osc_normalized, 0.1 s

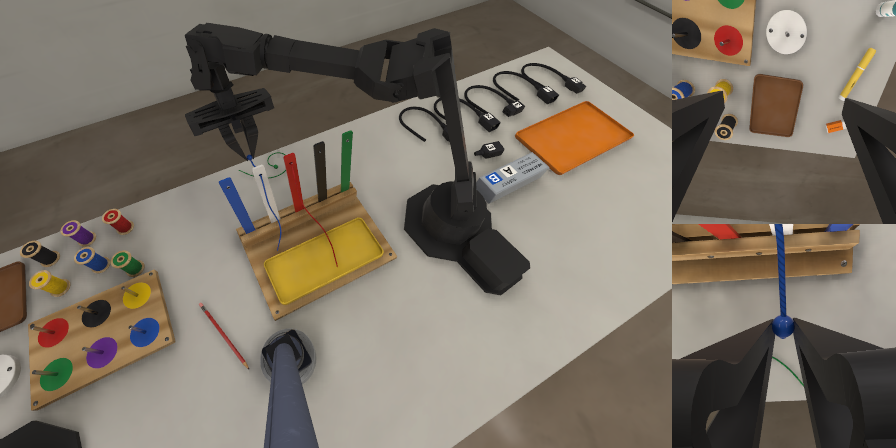R 352 -125 184, -23 1 -97, 9 100 -1, 10. L 301 470 321, -3 2 -100, -1 100 2, 66. Camera -105 -36 651, 41 -27 -87, -55 -84 0

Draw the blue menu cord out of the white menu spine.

[0.086, -0.007, -0.091, 0.000, 0.000, 0.000, 0.77, 0.000, 0.000, 0.000, 0.000, 0.000, 0.000, -1.00]
